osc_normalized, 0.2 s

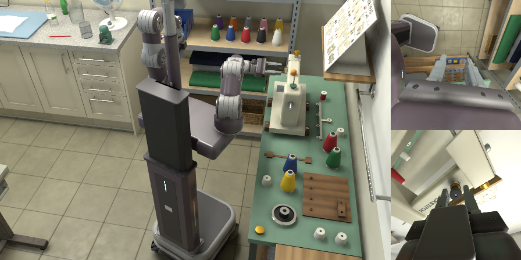R 607 -178 232, 37 -93 0, 82 33 46, 36. L 298 251 327, 13 3 -99, 97 22 14, 44. Base. Camera -1084 -850 1418, 60 44 -67, 56 -82 -4

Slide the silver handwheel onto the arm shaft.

[-0.006, 0.017, 0.002, 0.000, 0.000, 0.000, 0.24, -0.002, 0.000, 0.001, 0.000, 0.000, 0.000, 0.07, 0.000, 0.000, 0.000]
